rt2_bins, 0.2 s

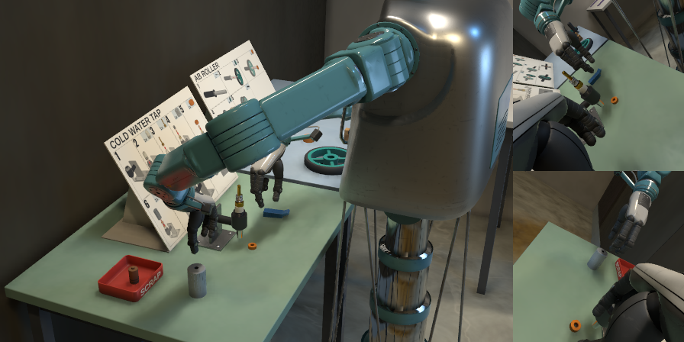R 321 78 111, -12 12 -99, 31 95 8, 20, tips 15 22 124, 15 71 126, 6 43 74. L 361 320 122, 0 0 -100, -8 100 0, 51, tips 15 -14 124, 21 -80 125, 4 -80 125. Base. Camera -300 1354 886, 41 -80 -44, -89 -45 -1

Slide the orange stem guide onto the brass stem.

0 122 142 110 119 104 140 201 128 128 128 128 128 128 128 128 128 128 128 128 128 128 128 118 128 128 128 128 128 128 128 128 128 128 128 128
